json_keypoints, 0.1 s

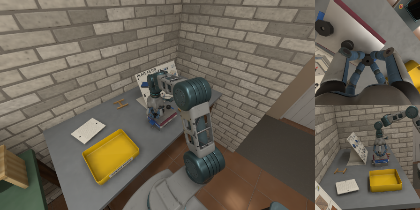R 431 -280 111, 1 0 -100, 9 100 0, 28, tips 0 -23 156, 24 0 157, 0 24 157, -23 0 157. Base. Camera 2 105 704, 55 -51 -66, -69 -73 0
{"arm": {"points": [430.3, -280.2, 231.0, 428.8, -303.7, 110.9, 433.2, -256.0, 111.1], "thumb": [0.0, -23.3, 155.8], "index": [23.9, 0.0, 156.7], "middle": [0.0, 23.6, 156.6], "ring": [-23.1, 0.0, 156.7]}, "base": [0.0, 0.0, 0.000]}

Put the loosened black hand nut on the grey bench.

{"arm": {"points": [429.4, -279.2, 234.3, 435.2, -295.0, 114.4, 424.3, -263.5, 114.3], "thumb": [0.0, 1.4, 141.9], "index": [-14.9, 0.0, 129.9], "middle": [0.0, -15.2, 130.6], "ring": [14.8, 0.0, 130.8]}, "base": [-0.1, 0.0, 0.000]}
